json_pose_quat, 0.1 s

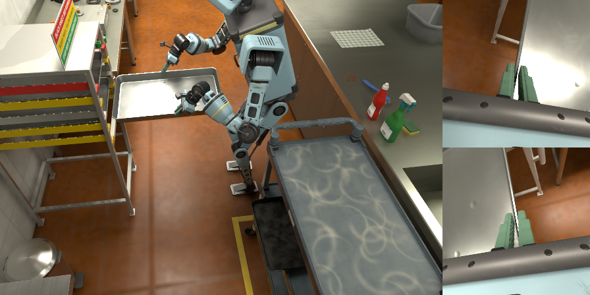R 505 -188 871, 59 17 -79, 0 -98 -22, 8. L 444 191 871, 60 -17 -78, 1 -98 21, 8. Base. Camera 436 1518 2023, -12 -67 -73, -99 14 3
{"right": {"position": [0.505, -0.188, 0.871], "rotation": [0.104, -0.945, 0.036, -0.308], "gripper": 0.008}, "left": {"position": [0.444, 0.191, 0.871], "rotation": [0.101, 0.944, 0.037, 0.313], "gripper": 0.008}, "base": [0.000, 0.000, 0.000]}

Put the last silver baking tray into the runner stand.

{"right": {"position": [0.506, -0.188, 0.855], "rotation": [0.107, -0.944, 0.036, -0.311], "gripper": 0.000}, "left": {"position": [0.445, 0.191, 0.855], "rotation": [0.101, 0.943, 0.036, 0.315], "gripper": 0.000}}
